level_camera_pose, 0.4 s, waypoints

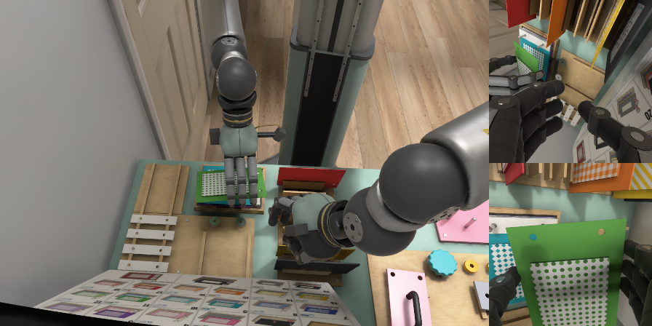R -21 671 423, 1 93 -37, 9 -37 -92, 106, tips 0 -62 145, 23 61 147, 0 61 147, -23 61 147. L 65 568 262, -33 87 36, 14 43 -89, 16, tips 0 17 145, 23 -16 147, 0 -16 147, -23 -15 146. Base. Camera 783, -1 82 58, 100 2 0
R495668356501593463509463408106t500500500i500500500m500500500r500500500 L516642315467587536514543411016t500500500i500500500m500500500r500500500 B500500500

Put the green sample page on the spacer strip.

R494677366499600495495495400090t500509501i500495500m500494501r500495500 L534652316496599516498516401016
